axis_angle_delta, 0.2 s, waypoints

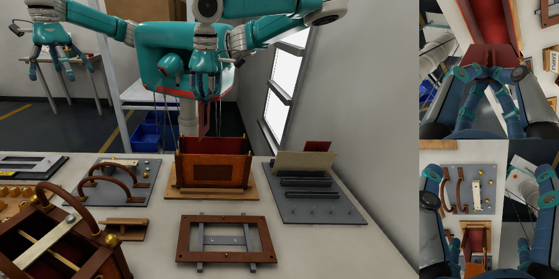R 493 -127 1161, 0 0 -100, -94 35 0, 126, tips 0 -73 123, 72 0 123, 0 72 123, -72 0 123. L 379 274 1115, 0 0 -100, 63 78 -1, 2, tips 0 8 122, 9 0 122, 0 -7 123, -8 0 122. Base. Camera 851 498 1306, -78 -34 -53, -41 91 3

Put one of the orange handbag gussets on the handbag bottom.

right position: 0.0 0.0 0.0; thumb: 0.0 0.0 0.0; index: 0.0 0.0 0.0; middle: 0.0 0.0 0.0; ring: 0.0 0.0 0.0
left position: 2.1 -3.1 -0.1; rotation: 0.00 0.01 1.00 9.0; gripper: 0.0; thumb: 0.0 -1.7 -1.1; index: -2.5 0.0 -1.8; middle: 0.0 2.8 -2.1; ring: 2.4 0.0 -1.8
base: 0.0 0.0 0.0
